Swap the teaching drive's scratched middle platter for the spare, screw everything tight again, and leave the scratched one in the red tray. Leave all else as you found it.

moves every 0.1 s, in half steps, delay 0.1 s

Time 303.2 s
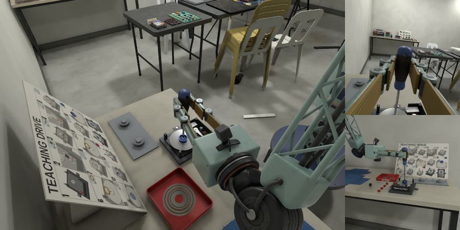C543 R508594366463505593593500537032e600505344

hold
R500504500490500497500
R498504502473500490500
R500502502459500483500
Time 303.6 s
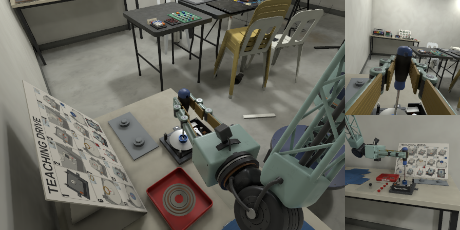C543 R508594366463509592593500538033e601500345

R500502502453500481500
R500502500457500483500
R500502500457502481500
R500502500457502481500
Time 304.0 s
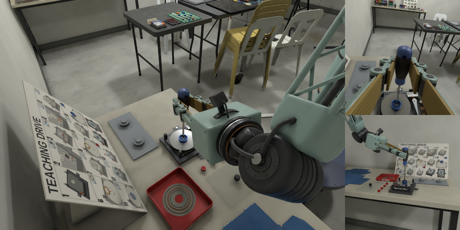C543 R508593366465542584592500538032e604477356

R498504504459502483500
R498506502459500483500
R500506502459500483500
R500508504459500483500
